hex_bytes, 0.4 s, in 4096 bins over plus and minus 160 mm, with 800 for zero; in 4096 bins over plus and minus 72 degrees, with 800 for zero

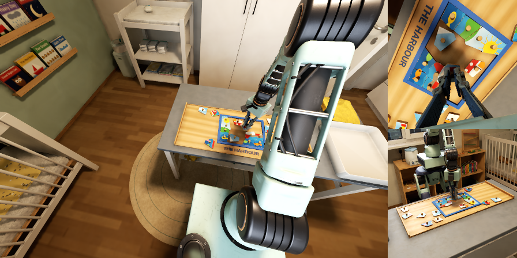R 305 649 464, 0 100 0, -60 0 80, 11. Base. Camera 727, 0 83 56, 100 0 0

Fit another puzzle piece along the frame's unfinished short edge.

5836438158097F9B6CFFF800800800
